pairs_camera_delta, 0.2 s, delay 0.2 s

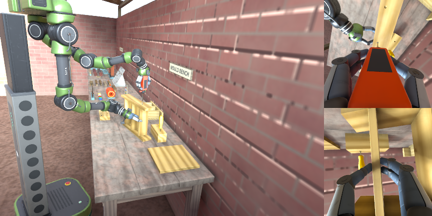R -172 90 1571, 70 38 61, -52 -31 79, 11, tips 0 -18 144, 12 11 147, -12 11 146. L -134 -150 1495, -8 94 32, 74 -16 66, 35, tips 0 26 144, 12 -26 146, -12 -26 146. Base. Camera 745, 8 -95 -31

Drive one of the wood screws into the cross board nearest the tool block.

R: position x=+1 y=+0 z=+0 rotation rx=-0.2 ry=+0.0 rz=-0.1 grip=-11 thumb thumb_x=+0 thumb_y=+29 thumb_z=-15 index index_x=+0 index_y=-26 index_z=-14 middle middle_x=+0 middle_y=-26 middle_z=-14 | L: position x=-3 y=+15 z=+5 rotation rx=-0.1 ry=+0.5 rz=+0.2 grip=-15 thumb thumb_x=+0 thumb_y=-32 thumb_z=-15 index index_x=+0 index_y=+27 index_z=-9 middle middle_x=+0 middle_y=+26 middle_z=-9
